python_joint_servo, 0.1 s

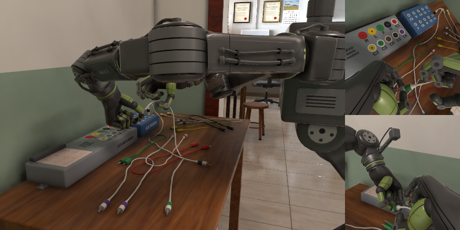R joints 63 14 -73 118 11 -75 95, 458 136 170, 28 58 -76, 92 6 39, 21, tips 17 22 106, 17 73 107, 6 43 75, -10 40 66, -22 39 60. L joints 93 46 -101 78 133 -73 20, 467 158 126, -72 -43 -54, -69 44 57, 1, tips 18 -35 106, 19 -57 108, 7 -45 63, -10 -42 56, -22 -42 51. Torso joints 336. Base. Camera 133 888 333, 31 -92 -23, -95 -32 1
right.servo_j([1.103, 0.238, -1.278, 2.055, 0.188, -1.312, 1.660])
right.gripper.move(0.021)
right.move_thumb(0.017, 0.022, 0.106)
right.move_index(0.017, 0.073, 0.107)
right.move_middle(0.006, 0.043, 0.075)
right.move_ring(-0.010, 0.040, 0.066)
right.move_little(-0.022, 0.039, 0.060)
left.servo_j([1.627, 0.799, -1.760, 1.356, 2.326, -1.282, 0.347])
left.gripper.move(0.001)
left.move_thumb(0.018, -0.035, 0.106)
left.move_index(0.019, -0.057, 0.108)
left.move_middle(0.007, -0.045, 0.063)
left.move_ring(-0.010, -0.042, 0.056)
left.move_little(-0.022, -0.042, 0.051)
torso.move(0.336)
base.move(0.000, 0.000, 0.000)

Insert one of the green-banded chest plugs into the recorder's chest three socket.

right.servo_j([1.113, 0.228, -1.300, 2.040, 0.176, -1.305, 1.680])
right.move_thumb(0.016, 0.022, 0.106)
right.move_index(0.016, 0.073, 0.107)
right.move_little(-0.021, 0.039, 0.060)
left.servo_j([1.617, 0.774, -1.753, 1.321, 2.347, -1.305, 0.335])
left.gripper.move(0.000)
left.move_thumb(0.018, -0.042, 0.102)
left.move_index(0.020, -0.049, 0.104)
